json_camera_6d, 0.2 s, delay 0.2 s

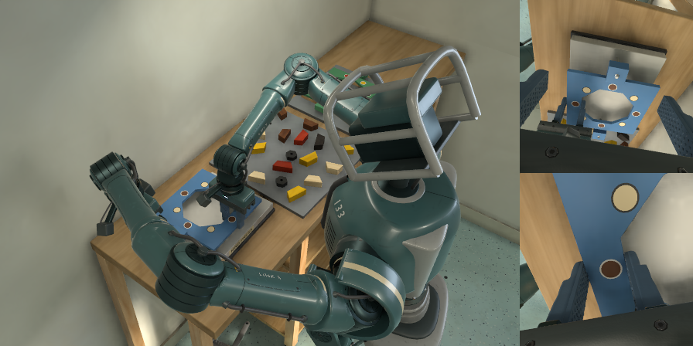R -69 120 1368, 0 72 69, -82 -40 42, 37. L -240 108 1152, 17 53 83, -80 -42 43, 110. Base. Camera 1139, 0 -71 -70
{"right": {"position": [-0.069, 0.120, 1.368], "rotation": [-0.577, 0.567, -0.588, -0.817, -0.400, 0.416], "gripper": 0.037}, "left": {"position": [-0.240, 0.108, 1.152], "rotation": [-0.580, 0.738, -0.346, -0.796, -0.424, 0.431], "gripper": 0.110}, "base": [0.000, 0.000, 0.000]}

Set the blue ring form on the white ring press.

{"right": {"position": [-0.069, 0.146, 1.393], "rotation": [-0.577, 0.567, -0.588, -0.817, -0.404, 0.412], "gripper": 0.027}, "left": {"position": [-0.240, 0.108, 1.152], "rotation": [-0.580, 0.738, -0.346, -0.796, -0.424, 0.431], "gripper": 0.110}, "base": [0.000, 0.000, 0.000]}
